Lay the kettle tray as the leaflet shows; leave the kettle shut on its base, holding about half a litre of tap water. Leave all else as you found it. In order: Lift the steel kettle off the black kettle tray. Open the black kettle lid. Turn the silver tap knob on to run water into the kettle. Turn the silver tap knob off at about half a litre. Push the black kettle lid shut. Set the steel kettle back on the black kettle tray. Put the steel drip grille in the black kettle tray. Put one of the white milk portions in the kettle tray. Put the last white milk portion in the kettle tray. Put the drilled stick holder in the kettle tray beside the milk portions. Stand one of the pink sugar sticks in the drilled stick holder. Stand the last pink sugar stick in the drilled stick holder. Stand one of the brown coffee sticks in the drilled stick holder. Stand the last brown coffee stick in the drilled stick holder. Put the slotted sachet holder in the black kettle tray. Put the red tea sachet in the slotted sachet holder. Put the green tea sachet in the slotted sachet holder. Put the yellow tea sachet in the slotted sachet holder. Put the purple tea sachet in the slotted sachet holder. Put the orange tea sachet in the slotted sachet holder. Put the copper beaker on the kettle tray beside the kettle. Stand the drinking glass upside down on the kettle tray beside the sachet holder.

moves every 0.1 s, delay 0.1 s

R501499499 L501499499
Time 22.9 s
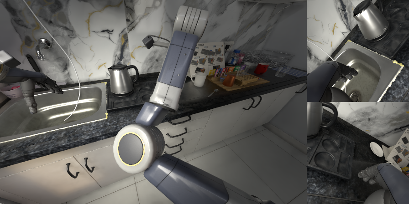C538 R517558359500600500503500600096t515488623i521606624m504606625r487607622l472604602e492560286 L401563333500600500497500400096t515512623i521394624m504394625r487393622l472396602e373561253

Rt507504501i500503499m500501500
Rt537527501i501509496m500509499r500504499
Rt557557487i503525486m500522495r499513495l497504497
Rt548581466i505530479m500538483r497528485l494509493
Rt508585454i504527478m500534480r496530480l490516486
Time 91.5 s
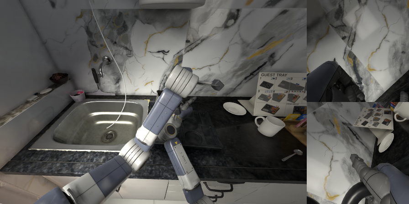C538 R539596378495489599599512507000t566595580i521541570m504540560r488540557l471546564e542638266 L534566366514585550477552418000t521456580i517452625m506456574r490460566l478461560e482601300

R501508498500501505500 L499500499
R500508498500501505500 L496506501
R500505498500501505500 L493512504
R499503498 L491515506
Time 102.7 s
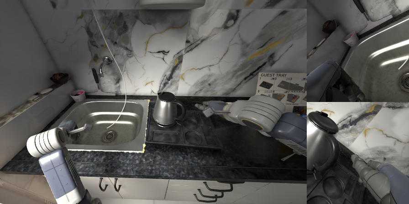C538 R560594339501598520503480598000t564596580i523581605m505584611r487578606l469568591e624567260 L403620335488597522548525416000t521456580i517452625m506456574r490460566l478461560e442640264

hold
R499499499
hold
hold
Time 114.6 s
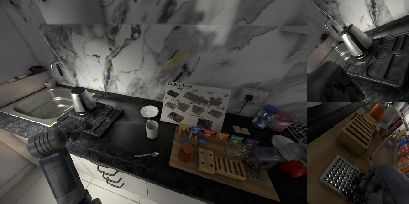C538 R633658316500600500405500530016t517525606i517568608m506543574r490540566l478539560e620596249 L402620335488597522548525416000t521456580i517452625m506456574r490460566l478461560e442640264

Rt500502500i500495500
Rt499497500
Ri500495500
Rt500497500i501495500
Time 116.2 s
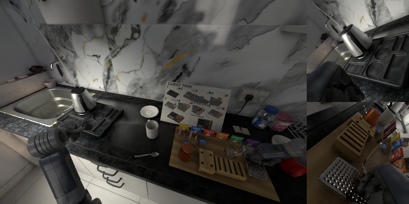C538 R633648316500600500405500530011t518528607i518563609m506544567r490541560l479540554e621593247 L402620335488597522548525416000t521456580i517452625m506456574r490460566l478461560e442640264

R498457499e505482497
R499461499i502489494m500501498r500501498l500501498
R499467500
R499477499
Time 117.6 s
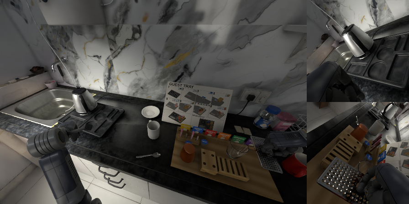C538 R632628317500600500405500530011t517528608i519563609m506545563r490543556l478541551e624584246 L402620336487597522548525416000t521456580i517452625m506456574r490460566l478461560e441640264

B510540499
B512546500
R499499499 B513552499
B515557499
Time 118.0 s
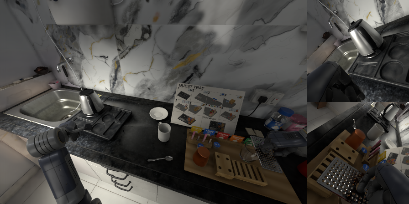C538 R632627317500600500405500530011t517528608i519563609m506545563r490543556l478541551e627584245 L402620336488597522548525416000t521456580i517452625m506456574r490460566l478461560e444640263

B516561499
B517564499
B517566499
B517567499
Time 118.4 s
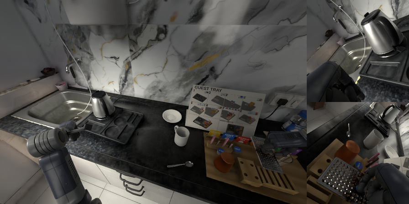C538 R633627316500600500405500530011t517528608i519563609m506545563r490543556l478541551e628584245 L402620335488597522548525416000t521456580i517452625m506456574r490460566l478461560e445640263

B517568499
B517567499
B517565499
B516561499
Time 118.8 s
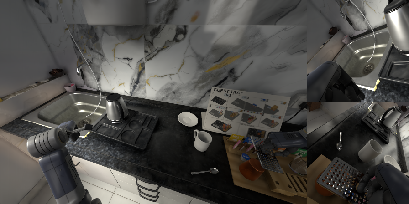C538 R633627316500600500405500530011t517528608i519563609m506545563r490543556l478541551e628584245 L403620335488597521548525416000t521456580i517452625m506456574r490460566l478461560e446640263

B515557499
B513552499
B512547499
B510541499
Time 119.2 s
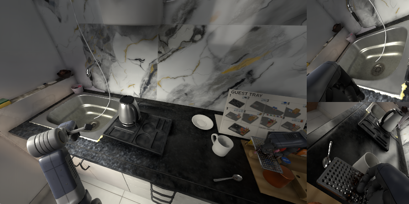C538 R633627316500600500405500530011t517528608i519563609m506545563r490543556l478541551e628584245 L403620335488597521548525416000t521456580i517452625m506456574r490460566l478461560e445640263

B509533499
B507525500
B504517500
B502509500
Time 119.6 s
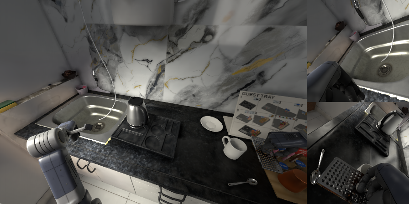C538 R633627316500600500405500530011t517528608i519563609m506545563r490543556l478541551e626584245 L403620335488597521548525416000t521456580i517452625m506456574r490460566l478461560e444640263

hold
hold
hold
hold
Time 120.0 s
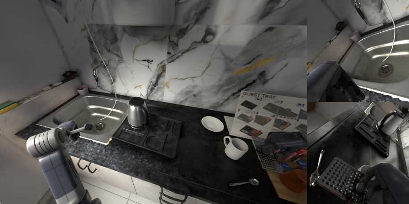C538 R633627316500600500405500530011t517528608i519563609m506545563r490543556l478541551e624584246 L402620335488597522548525416000t521456580i517452625m506456574r490460566l478461560e441640264

hold
hold
hold
hold
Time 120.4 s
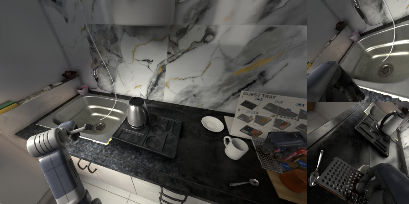C538 R633627316500600500405500530011t517528608i519563609m506545563r490543556l478541551e625584246 L402620335488597521548525416000t521456580i517452625m506456574r490460566l478461560e442640264

R490494501500502500500
R479490504500505500500
R465494507499509500500
R453501509499512501500e497513486
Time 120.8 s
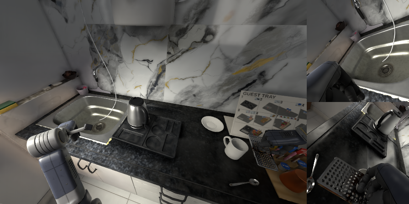C538 R627625318500600499406500535011t517528608i519563609m506545563r490543556l478541551e624584244 L402620335488597522548525416000t521456580i517452625m506456574r490460566l478461560e442640264

R447504510499514501500e496514486
R447504510499514501500e496513490
R448504511499514501500e496512495
R447504511499514501500e496511499
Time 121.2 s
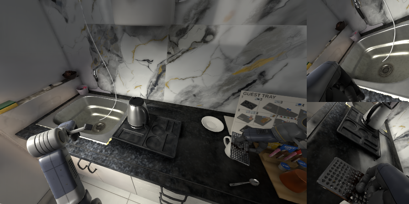C538 R605627323499600498415500553011t517528608i519563609m506545563r490543556l478541551e623590239 L402620335488597521548525416000t521456580i517452625m506456574r490460566l478461560e442640264

R447504511499514501500e497508503
R447505510499514501500e498506507
R447504510500514501500e499503512
R447504511500514501500e499503517
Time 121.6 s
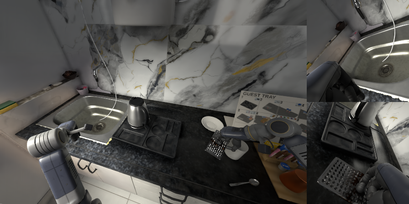C538 R582630328498600496428501570011t517528608i519563609m506545563r490543556l478541551e622593240 L403620335488597521548525416000t521456580i517452625m506456574r490460566l478461560e442640264

R448504511499514501500
R448505510499514501500
R448504510499514501500
R448504511499514501500
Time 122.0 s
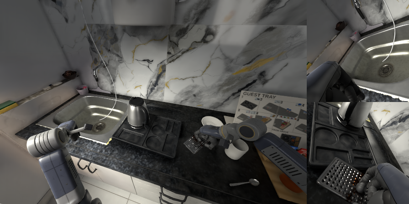C538 R559632332496600495444502583011t517528608i519563609m506545563r490543556l478541551e621594250 L403620335488597521548525416000t521456580i517452625m506456574r490460566l478461560e442640264

R448504511499514500500e486502547
R448505511499514500500e481503550
R447504511499514501500e474506551
R448505510499515501500e467508550
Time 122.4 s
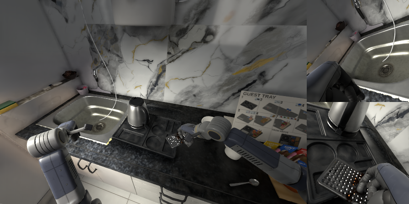C538 R536634338495600494462504592011t517528608i519563609m506545563r490543556l478541551e615596270 L403620335488597521548525416000t521456580i517452625m506456574r490460566l478461560e442640263

R448504510500515501500e461507549
R448504511500514501500e456505546
R448504511499514501500e451503543
R448505510499514501500e447501538
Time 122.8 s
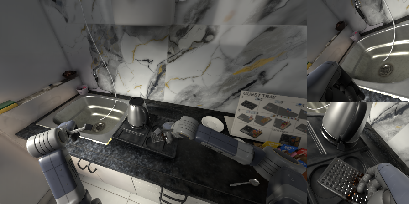C538 R514636343492600494483505598011t517528608i519563609m506545563r490543556l478541551e598599291 L403620335488597521548525416000t521456580i517452625m506456574r490460566l478461560e442640264

R448505510499514500500e445500533
R448504510499514500500e442498528
R448504510500513501500e441496522
R448504510500513501500e441495516
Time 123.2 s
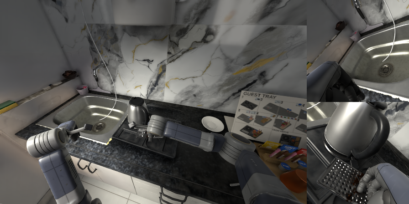C538 R491639347491599493504507600011t517528608i519563609m506545563r490543556l478541551e574598306 L403620335488597521548525416000t521456580i517452625m506456574r490460566l478461560e442640263

R448504510499514501500e438493511
R448504510499514501500e437491505
R450507510500513501500e438491499
R455511508500511501500e442492494
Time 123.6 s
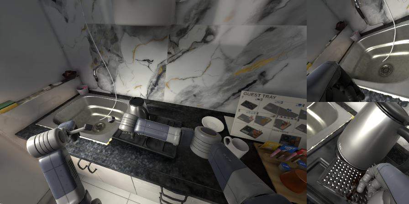C538 R468641352489599494525509597011t517528608i519563609m506545563r490543556l478541551e547595310 L403620335488597521548525416000t521456580i517452625m506456574r490460566l478461560e443640263

R472519505500507501500e462500492
R490523502e484506494
R501516500
R502505499501500500500
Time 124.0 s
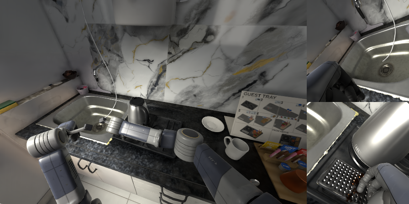C538 R458650355488599494533509594011t517528608i519563609m506545563r490543556l478541551e531595308 L403620335488597521548525416000t521456580i517452625m506456574r490460566l478461560e443640263

hold
hold
hold
hold
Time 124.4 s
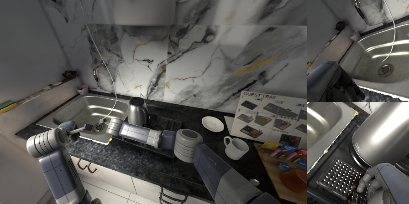C538 R458650355488599495533509594011t517528608i519563609m506545563r490543556l478541551e530595307 L403620335488597522548525416000t521456580i517452625m506456574r490460566l478461560e443640263

R503499499
hold
R502499499
hold
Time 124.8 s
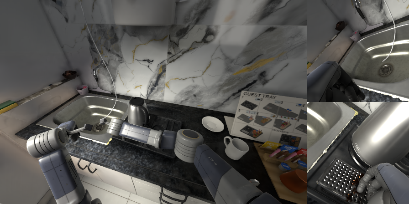C538 R458650355488599495533509594011t517528608i519563609m506545563r490543556l478541551e531595307 L403620335488597522548525416000t521456580i517452625m506456574r490460566l478461560e443640263

hold
R504504497501500503500
R506509494501499505500
R506511495
R503509498
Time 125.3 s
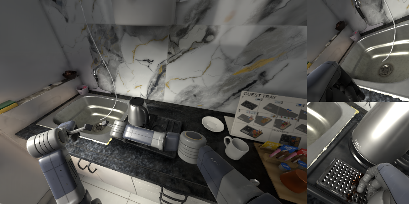C538 R459653353484599496532509594011t517528608i519563609m506545563r490543556l478541551e534598307 L403620335488597521548525416000t521456580i517452625m506456574r490460566l478461560e443640263

R501506499
hold
Rt499507495i501490495r500501499
hold
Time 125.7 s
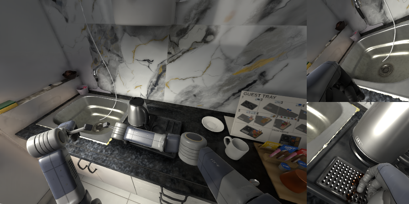C538 R460655353484599496532509594011t517528608i519563608m506545563r490543556l478541551e535599307 L403620335488597522548525416000t521456580i517452625m506456574r490460566l478461560e443640263

Rt499506496i501492497
Rt500502499i501497499r500499500
R501498499t500499500i500501500
Rt500497500i500502500
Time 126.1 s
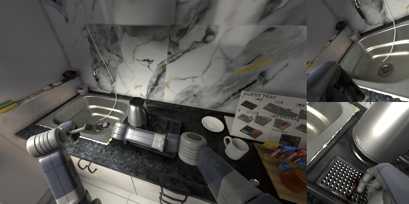C538 R460655353484599496532509594011t517528608i519563609m506545563r490543556l478541551e535599307 L403620335488597522548525416000t521456580i517452625m506456574r490460566l478461560e443640263

R501497499t500496500i500504500
R501493499t500499500i499505500m500499504r500499502l500499502
R501488499t500501499i499503499m500499506r500498506l500498505
R501486499m500500506l500499504
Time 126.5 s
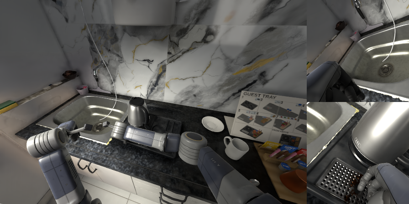C538 R460653353484599496532509594016t517525608i518568609m506545565r490541558l478541552e535599307 L403620335488597521548525416000t521456580i517452625m506456574r490460566l478461560e443640263

R501486499m500500506
R501491499m500499505r500500502l501500502
Rm500499504r500500502
Rr500500502l500500502
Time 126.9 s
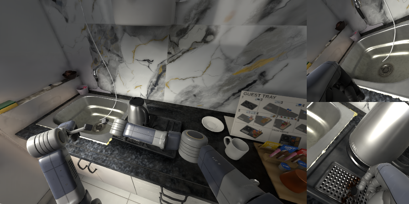C538 R460649353484599496532509594015t517526607i518568608m506544573r490540563l478540557e535597308 L403620335488597522548525416000t521456580i517452625m506456574r490460566l478461560e443640263

Rr500500502l500500502
Rr500500502
Rt501498504i499504506
Rt501488513i497515515
Rt499474517i497528516
Rt500469512i499530508
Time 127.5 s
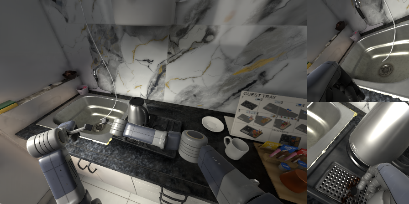C538 R460649353484599496532509594022t518522613i516575616m506544574r490540566l478540559e535597308 L403620335488597522548525416000t521456580i517452625m506456574r490460566l478461560e443640263

Rt499475503l501499501
Rt498487498i501508498
hold
hold
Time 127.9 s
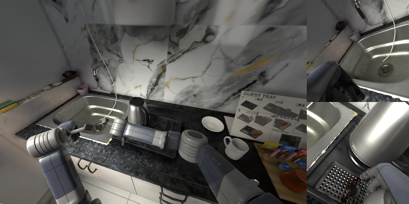C538 R460649353484599496532509594069t517489624i515604624m506544574r490540566l479539560e535597308 L403620335488597522548525416000t521456580i517452625m506456574r490460566l478461560e443640263

Ri500503499
hold
hold
hold
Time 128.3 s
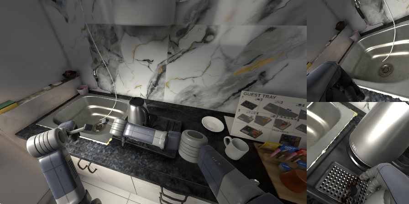C538 R460649353484599496532509594071t515488623i515604624m506544574r490540566l479539560e535597308 L403620335488597522548525416000t521456580i517452625m506456574r490460566l478461560e443640263

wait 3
R501493499t500512501i500492501
R501488499t500517501i500488501
R501491499t500515501i500489500
Rt500507500i500493499
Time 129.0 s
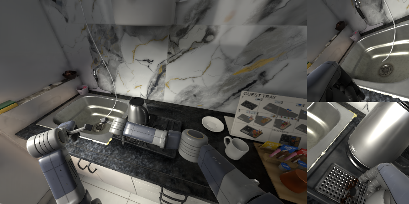C538 R460646353484599496532509594056t515499624i515596627m506544574r490540566l479539560e536596308 L403620335488597522548525416000t521456580i517452625m506456574r490460566l478461560e443640263

Ri500496499
Rt500508500i500497500l500500499
R501499499t500504500i500497500l500501500
Rt500504500i500495500
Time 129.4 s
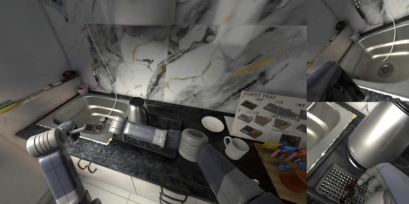C538 R460646353484599496532509594041t515509624i515587625m506544574r490540566l479539559e535596308 L403620335488597521548525416000t521456580i517452625m506456574r490460566l478461560e443640263

Rt500499500i500497500 B500499500
Rt500506500i500494500r500500499l500500499 B497491500
Rt500499500i500501500r500500501l500499500 B492476500
Rr500500501 B488464500
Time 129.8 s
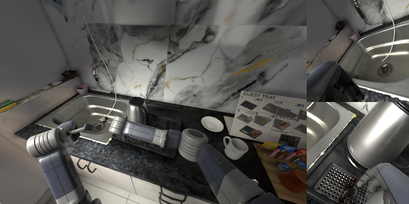C538 R461646353484599495532509594035t515512624i515582625m506544574r490540566l479539559e536596308 L404621335488597521549524416000t521456580i517452625m506456574r490460566l478461560e443640263

B487460500
R505498498 B489466500
B493481501
hold
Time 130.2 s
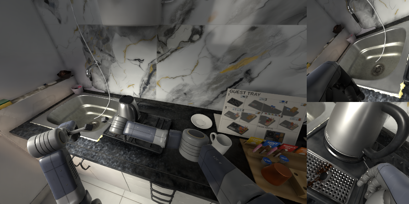C538 R459645354483598496532509594040t515509624i515585625m506544574r490540567l478539560e532596310 L402619335487597522548525416000t521456580i517452625m506456574r490460566l478461560e438640265

hold
hold
hold
hold
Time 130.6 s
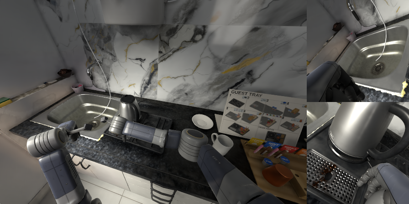C538 R460646353484599495532509594040t515509624i515585625m506544574r490540567l478539560e537596308 L403621335488597521549524416000t521456580i517452625m506456574r490460566l478461560e444640263

hold
hold
hold
hold
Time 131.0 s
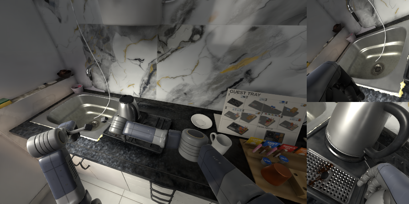C538 R459646353484599496532509594040t515509624i515585625m506544574r490540567l478539560e535596308 L403620335488597521548525416000t521456580i517452625m506456574r490460566l478461560e442640263

R502498499
R509489498501499500500
R518481498501497499500
R534483498501493497500
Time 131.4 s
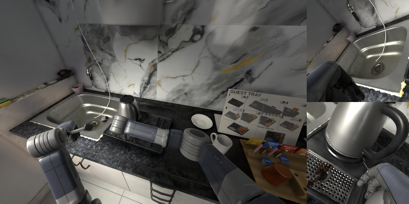C538 R462643353484599496531509595040t515509624i515585625m506544574r490540567l478539560e537596309 L403620335488597522548525416000t521456580i517452625m506456574r490460566l478461560e443640263

R548489498502489496500e550503503
R555492498503488496500e558504499
R556492497503488496500e557503494
R555492496502488496500e556502489
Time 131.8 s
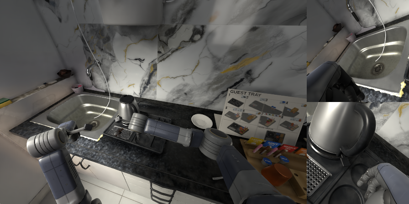C538 R482638353490599498516504599040t515509624i515585625m506544574r490540567l478539560e556597310 L403620335488597521548525416000t521456580i517452625m506456574r490460566l478461560e442640263

R555492497502488496500e554500485
R555492497502488495500e553499481
R555492497503488495500e552497476
R555492497503488496500e551496471
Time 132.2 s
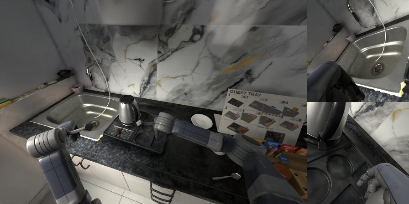C538 R506635352497600501498499600040t515509624i515585625m506544574r490540567l478539560e581597303 L403620335488597522548525416000t521456580i517452625m506456574r490460566l478461560e442640263

R555492495502488496500e548495467
R555491494502489496500e545494463
R555491494503489496500e542493459
R555492493503488495500e538492456
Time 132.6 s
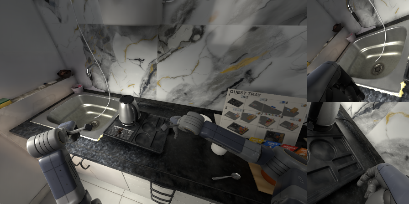C538 R530631351502600505480496598040t515509624i515585625m506544574r490540567l478539560e602595289 L403620335488597522548525416000t521456580i517452625m506456574r490460566l478461560e442640263

R555492491502488495500e533491454
R554492490502488496500e528490452
R554492489503488496500e523490451
R554492488503488495500e519489452
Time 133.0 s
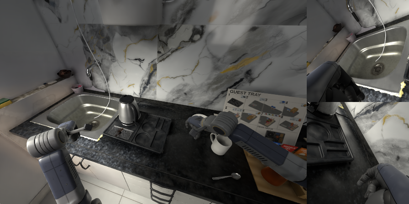C538 R554628347507599510462494592040t515509624i515585625m506544574r490540567l478539560e617592268 L403620335488597522548525416000t521456580i517452625m506456574r490460566l478461560e442640264

R553492487502488495500e514490454
R553492486502487496500e509492457
R553492485503487496500e504496461
R553492484503488495500e501499465
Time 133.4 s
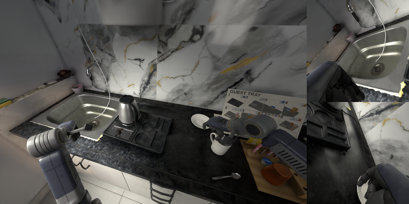C538 R578625342511598515445493584040t515509624i515585625m506544574r490540567l478539560e623587248 L403620335488597522548525416000t521456580i517452625m506456574r490460566l478461560e442640264

R552492483502488495500e499501471
R551492482502487496500e498502476
R551492481502487496500e498501480
R551492480502488495500e498501485
